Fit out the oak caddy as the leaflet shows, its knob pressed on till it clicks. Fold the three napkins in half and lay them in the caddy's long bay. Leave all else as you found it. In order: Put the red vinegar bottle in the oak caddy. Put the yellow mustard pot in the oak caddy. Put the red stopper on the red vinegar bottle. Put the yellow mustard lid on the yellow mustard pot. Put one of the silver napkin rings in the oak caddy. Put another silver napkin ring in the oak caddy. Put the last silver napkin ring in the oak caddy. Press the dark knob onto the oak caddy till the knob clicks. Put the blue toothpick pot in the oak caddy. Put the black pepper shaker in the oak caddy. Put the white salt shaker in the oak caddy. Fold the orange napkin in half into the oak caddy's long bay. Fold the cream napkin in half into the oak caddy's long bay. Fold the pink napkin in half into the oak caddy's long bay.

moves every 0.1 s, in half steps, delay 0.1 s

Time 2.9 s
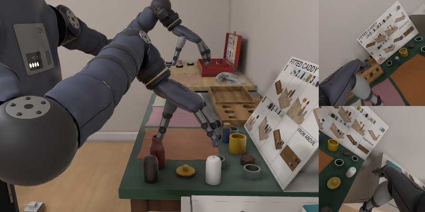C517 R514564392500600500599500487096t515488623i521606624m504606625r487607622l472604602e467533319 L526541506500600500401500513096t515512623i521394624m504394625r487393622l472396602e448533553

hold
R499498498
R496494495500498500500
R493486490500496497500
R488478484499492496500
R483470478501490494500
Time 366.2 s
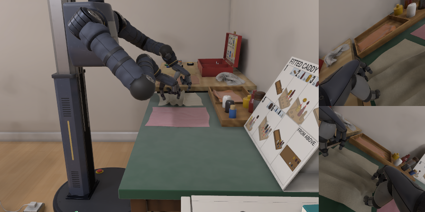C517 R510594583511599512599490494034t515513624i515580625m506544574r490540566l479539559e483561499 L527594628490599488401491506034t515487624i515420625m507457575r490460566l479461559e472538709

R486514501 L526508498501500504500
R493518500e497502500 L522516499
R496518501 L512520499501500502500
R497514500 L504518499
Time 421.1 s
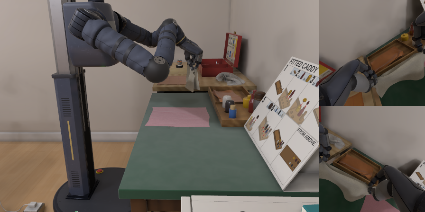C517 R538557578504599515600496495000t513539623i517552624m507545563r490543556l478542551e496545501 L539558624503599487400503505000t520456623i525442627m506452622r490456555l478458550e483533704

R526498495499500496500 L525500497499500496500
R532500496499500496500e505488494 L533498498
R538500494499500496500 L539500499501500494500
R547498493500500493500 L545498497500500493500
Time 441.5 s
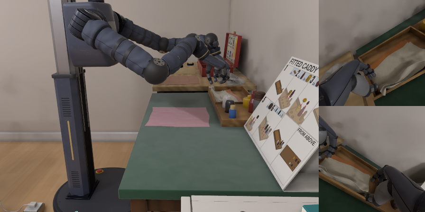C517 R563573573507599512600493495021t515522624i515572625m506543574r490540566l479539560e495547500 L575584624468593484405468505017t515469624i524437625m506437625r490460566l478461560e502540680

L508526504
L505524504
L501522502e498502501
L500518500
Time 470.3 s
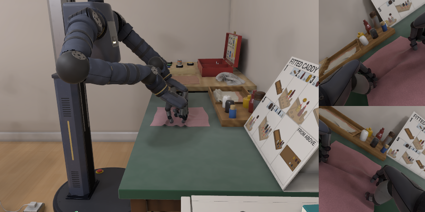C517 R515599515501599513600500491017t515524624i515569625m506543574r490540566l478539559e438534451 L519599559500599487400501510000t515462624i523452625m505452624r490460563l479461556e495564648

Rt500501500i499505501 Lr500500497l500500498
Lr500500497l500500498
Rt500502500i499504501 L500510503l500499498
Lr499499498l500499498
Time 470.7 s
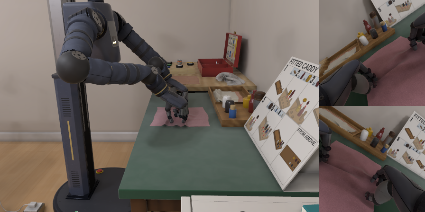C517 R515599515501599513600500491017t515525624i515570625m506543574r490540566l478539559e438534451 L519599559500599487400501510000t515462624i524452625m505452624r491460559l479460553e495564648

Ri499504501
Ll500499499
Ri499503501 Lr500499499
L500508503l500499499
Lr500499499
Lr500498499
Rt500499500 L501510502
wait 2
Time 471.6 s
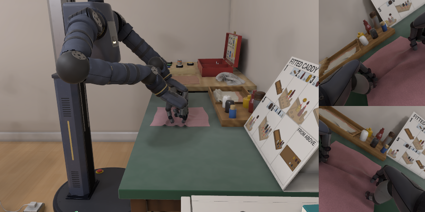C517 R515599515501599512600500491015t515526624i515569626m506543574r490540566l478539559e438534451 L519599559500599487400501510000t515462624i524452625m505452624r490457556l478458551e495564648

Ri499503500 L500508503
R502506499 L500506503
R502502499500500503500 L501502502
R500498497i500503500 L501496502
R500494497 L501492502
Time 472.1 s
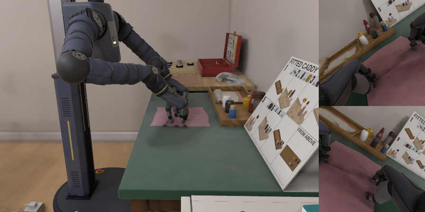C517 R515599515501599512600501491016t515525624i515569626m506543574r490540566l478539559e438534451 L519599559500599488400501510000t515462624i524452625m505452624r490457556l478458551e495564648

R500492500 L500486500t502484494i497508497m501506497
R501490502i500498500 L499484498t501490497i498505498m501503499
R500490500498500501500 L499484498t501492497
R502490499 L500486500t501491497
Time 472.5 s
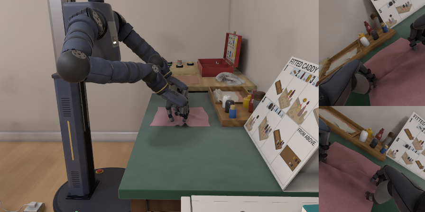C517 R515597515500599512600501491017t515525624i515570626m506543574r490540566l478539559e438533451 L519596559500599488400501510000t515462624i523452625m506452625r490457556l478458551e496564648

R504492499i500498500 L500486500
R504494499i500499500 L500486500
R503494498 L500488500
R503496498 L500492500
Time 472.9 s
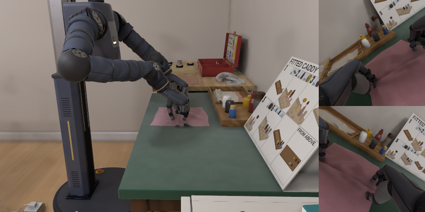C517 R516596515500599512600501491016t515525624i515569626m506543574r490540566l478539559e438533451 L519593559500599488400501510000t515462624i523453625m506452625r490457556l478458551e497563647

L500496500
hold
R500500500
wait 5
R501502502t500493500i500507500
R501504502
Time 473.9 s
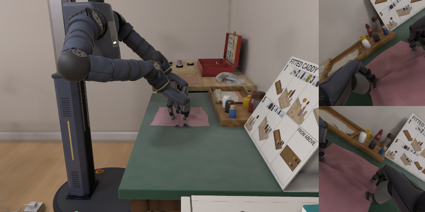C517 R516595514500599512600501491016t515525624i515569626m506543574r490540566l478539559e439533451 L519593559500599488400501510000t515462624i523453625m506452625r490457556l478458551e497563647

R501506502
R501508502
R501508502
R501506502
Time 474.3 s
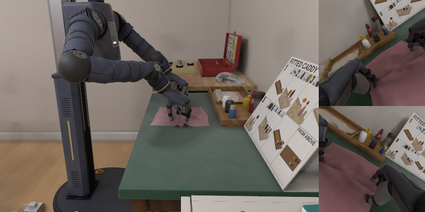C517 R517597515500599512600501491026t515518624i515576626m506543574r490540566l478539559e439534451 L519593559500599488400501510000t515462624i523453625m506452625r490457556l478458551e497563647

R501506502
R501506502
R500506500
R500506500
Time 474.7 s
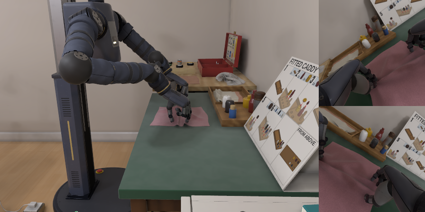C517 R517598515500599512600501491026t515518624i515576626m506543574r490540566l478539559e439535452 L519593559500599488400501510000t515462624i523453625m506452625r490457556l478458551e497563647

R501506502
R501506502
hold
R500504500501500502500
hold
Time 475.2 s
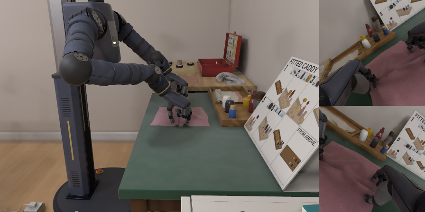C517 R517599515500599512600501491026t515518624i515575625m506543574r490540566l478539559e439535452 L519593559500599488400501510000t515462624i523453625m506452625r490457556l478458551e497563647

hold
Ri500501500
R498506501
hold
R498508501
Ri500502500
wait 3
R497506500
Ri500502501
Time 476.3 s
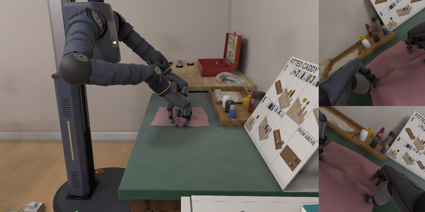C517 R517599515500599512600501491026t515518624i515575625m506543574r490540566l478539559e439535452 L519593559500599488400501510000t515462624i523453625m506452625r490457556l478458551e497563647

Ri500502501
hold
R500506500
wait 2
Rt500504500i500497500
Rt500505500i500495500
Rt500505500
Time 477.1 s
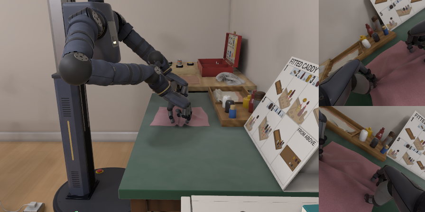C517 R517599515500599512600501491024t515520624i515574625m506543574r490540566l478539559e439535452 L519593559500599488400501510000t515462624i523453625m506452625r490457556l478458551e497563647

R497506500t500505500i500495500
Rt500504500i500494500
Rt500504500i500494500
Rt500504500i500496500
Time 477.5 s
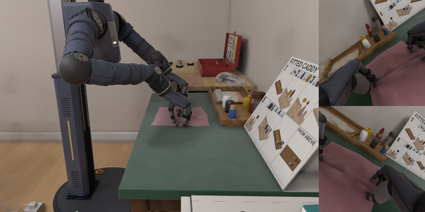C517 R518599515501599512600501491018t515525625i515573626m506543574r490540566l478539559e439535452 L519593559500599488400501510000t515462624i523452625m506452625r490457556l478458551e497563647

R496508501t500505500i500498499
Rt500505500
Rt500504500
Rt500504500i501498500
Rt500505500i501499500
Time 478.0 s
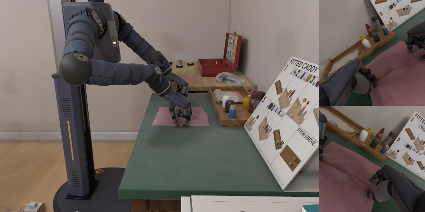C517 R517599515500599512600501491013t515531625i515574626m506543574r490540566l478539559e439535452 L519593559500599488400501510000t515462624i523452625m506452625r490457556l478458551e497563647

Rt500506500
Rt500507500
Rt500506498i500495499
R500506497t501516495i501485497m500500498r500501498l501500498
Rt503525490i503476494m500500497r500500497
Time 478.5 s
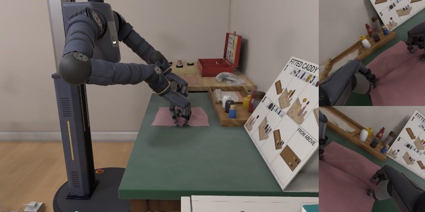C517 R517599515499599512600502491008t515534625i515571625m506543574r490540566l478539559e439535452 L519592559500599488400501510000t515462624i523452625m506452625r490457556l478458551e497563647

Rt503524490i503477493m500500497r500500497l501500497
R498504501t502517492i502483494m500500497r500500497
Rm500500497r500500497l501500497
R500506500t503517492m500500497r500500497
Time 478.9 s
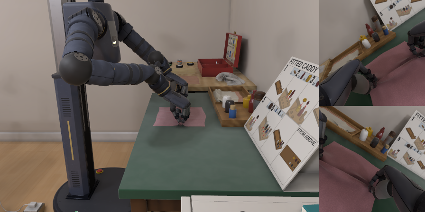C517 R517599515500599512600501491000t515546622i516559623m506543570r490540562l479539556e439535452 L519592559500599488400501510000t515462624i523452625m506452625r490457556l478458551e497563647

Rt503517492i503485494m500500497r500500497l500500498
R499508498t503518492m500500497r500500497l500500498
Ri503484494m500500497l500501498
Rm500500497r500501498
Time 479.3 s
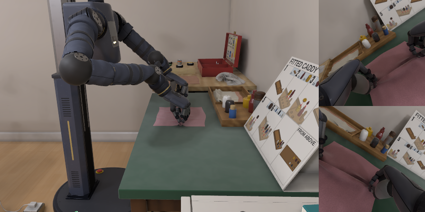C517 R517599515500599512600501491000t516546622i517559623m506543566r490540559l479539553e439535452 L519592559500599488400501510000t515462624i523452625m506452625r490457556l478458551e497563647

Rm500501498l500501499
Rm500501498l500501499
Rm500501499r499501499
Rm500501499l500501499
R500506500r499501499
Rr500501499
R500508500r500502499
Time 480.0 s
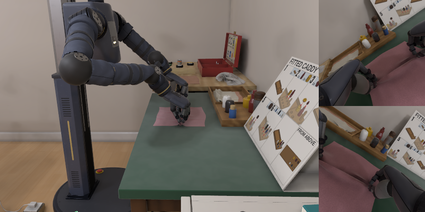C517 R517599515500599512600501491000t516546622i517560623m507545563r490542556l478541551e439535452 L519593559500599488400501510000t515462624i523452625m506452625r490457556l478458551e497563647

hold
hold
R499506498
hold
R500508500
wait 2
R499506498
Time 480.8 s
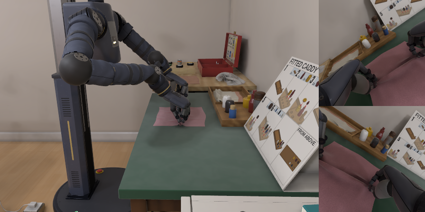C517 R517599515500599512600501491000t516546622i517560623m507545563r490543556l478541551e439535452 L519592559500599488400501510000t515462624i523452625m506452625r490457556l478458551e497563647

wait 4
R500502500
hold
R497498500
R496492501
R496488501i502483493
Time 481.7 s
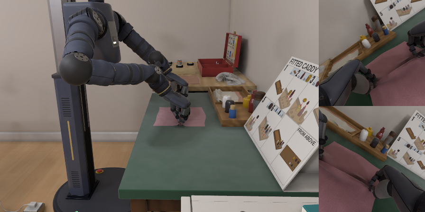C517 R517599515499599512600502491000t516547622i517560623m507545563r490543556l478541551e439535452 L519593559500599488400501510000t515462624i523453625m506452625r490457556l478458551e497563647

R498484501499500498500
R498482501
R497482502t503518492
R497484502
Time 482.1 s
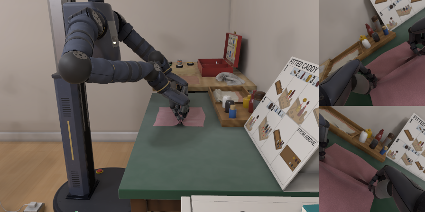C517 R516596515500599512600501491000t515547622i516559623m507545563r490543556l478541551e439534452 L519593559500599488400501510000t515462624i523453625m506452625r490457556l478458551e497563647

R498486501
R498490501
R498494501t503516492
Rt501494503i499506503m500499512r500497510l501498509
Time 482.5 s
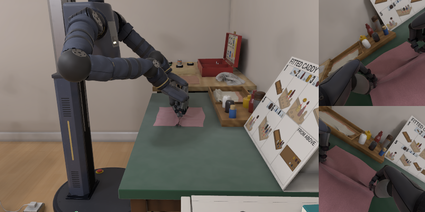C517 R516593516500599512600501491000t514549621i516557623m507545563r490543556l478541551e439533451 L519593559500599488400501510000t515462624i523453625m506452625r490457556l478458551e497563647

Ri499504503
Ri499502502
Ri500497500
Ri501495500
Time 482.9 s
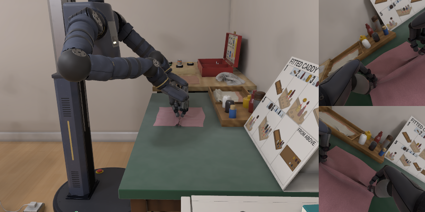C517 R516593516500599512600501491000t515544624i515562626m507544574r490540565l479539559e439532451 L519593559500599488400501510000t515462624i523453625m506452625r490457556l478458551e497563647

Rt500497501i500500501m499500502
Rt499483503i499516503m499500513
Rt500469503i503532502m498516536
Rt500456500i504534500m498548547
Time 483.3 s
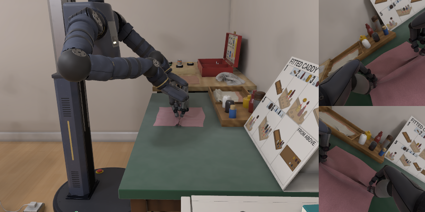C517 R516593516500599512600501491000t515539626i515563627m506543578r490540566l479539560e439532451 L519593559500599488400501510000t515462624i523453625m506452625r490457556l478458551e497563647

Rt501464498i506525498m501559535
Rt500474495i506519496m502546513
hold
Rt500493498m501507499
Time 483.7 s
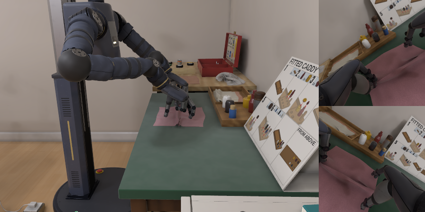C517 R516593516500599512600501491090t515495625i521600626m506599626r490540566l479539560e439532451 L519593559500599488400501510000t515462624i523453625m506452625r490457556l478458551e497563647

hold
hold
Rt500514501i500491501m500490500
R500502500t500512501i500488501m500488500
R501504502500500497500t500513500i500487500m500488500
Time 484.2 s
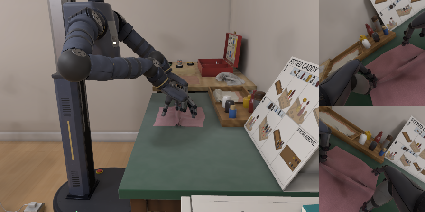C517 R516593516500599512600501491096t515491624i524604625m507604625r490540566l479539560e439532451 L519593559500599488400501510000t515462624i523453625m506452625r490457556l478458551e497563647

R501506502t500512500i500489500m500488500
R501506502500500497500t500514500i500488500m500488500
R503506500t500514500i500487500m500488500
Rt500512500i500488500m500488500
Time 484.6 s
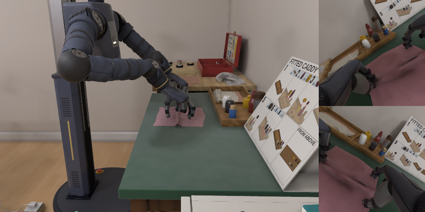C517 R516594516502599512600500491063t515508624i523587625m506587625r490540566l479539560e438533451 L519593559500599488400501510000t515462624i523453625m506452625r490457556l478458551e497563647

R500502500499500498500t500509500i500489500m500488500
Rt500503500i500498500m500498500l500500499
Rt500499500i500498500m500498500l500499500
Rt500500499i500498500m500498500
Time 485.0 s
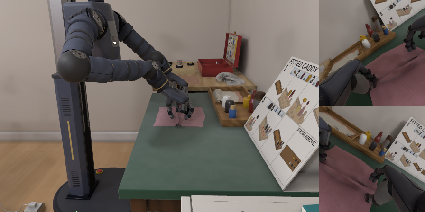C517 R516594516503599512600498491038t515520624i524573625m506574625r490540566l479539560e438533451 L519593559500599488400501510000t515462624i523453625m506452625r490457556l478458551e497563647

Rt500508499i500494499m500493499r500500498l500500499
Rt500501500i500499500m500499500r500500501l500501500
Rt500508499i500496499m500496499r500500499l500501499
Rt500498501i500501501m500501501r500500501l500500501
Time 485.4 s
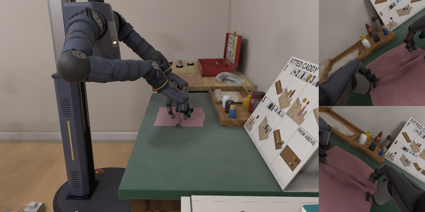C517 R516594516503599512600498491031t515524624i524570625m506571625r490540565l479539559e438534451 L519593559500599488400501510000t515462624i523453625m506452625r490457556l478458551e497563647

hold
hold
Rm500501500
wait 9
R500504500
R500508500
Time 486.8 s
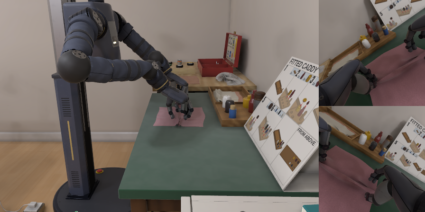C517 R516594516503599512600498491034t515522625i524571626m507572626r490540566l478539560e438534451 L519593559500599488400501510000t515462624i523453625m506452625r490457556l478458551e497563647

R498512501
R498516501
R500514500
R500510500
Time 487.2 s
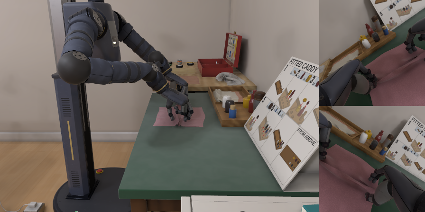C517 R516597516503599511600499491034t515522625i524571626m507572626r490540566l478539560e438535452 L519593559500599488400501510000t515462624i523453625m506452625r490457556l478458551e497563647

hold
hold
hold
R500502500
R500504500
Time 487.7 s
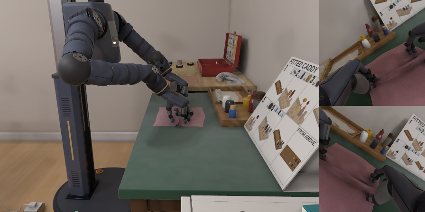C517 R516598516503599512600498491034t515522625i524571626m507572626r490540566l478539560e438535452 L519593559500599488400501510000t515462624i523453625m506452625r490457556l478458551e497563647

R500506500
hold
R498502501
R498504501
hold
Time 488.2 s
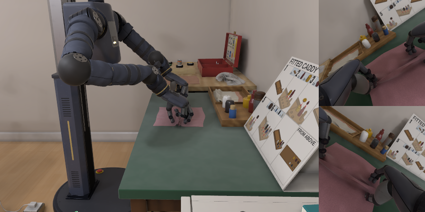C517 R516599516503599511600498491034t515522625i524571626m506572625r490540566l478539560e438536452 L519593559500599488400501510000t515462624i523453625m506452625r490457556l478458551e497563647

hold
Rt500506500i500493500m500495500
hold
R500506500i500493500
Rt500506500i500493500m500495500
R498506501i500493500m500495500
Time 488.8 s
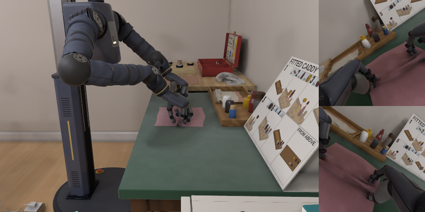C517 R516599516503599511600498491026t515526625i524565626m507569625r490540566l478539560e438536452 L519593559500599488400501510000t515462624i523453625m506452625r490457556l478458551e497563647

Rt500506500i500493500m500495500
R500504500t500508499i500493499m500494500
Rt500503499i500493499m500494500
Ri500493499m500494499
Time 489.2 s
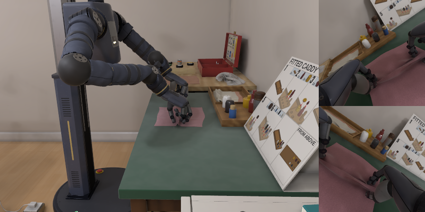C517 R516599516503599511600498491016t515529625i524556626m507565626r490540566l478539560e438536452 L519593559500599488400501510000t515462624i523453625m506452625r490457556l478458551e497563647

Rm500494500
Ri500495499m499494500
Rm499495500
R496506501501500502500m500493499
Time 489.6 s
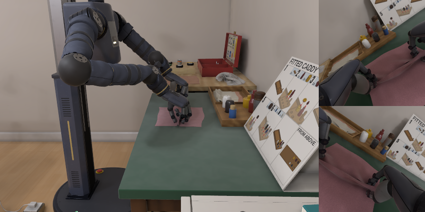C517 R517599516503599511600498491009t515530624i524549625m507560626r490540566l478539560e438536452 L519593559500599488400501510000t515462624i523453625m506452625r490457556l478458551e497563647

hold
Rm500494500
Rm499495500
Rm499494500
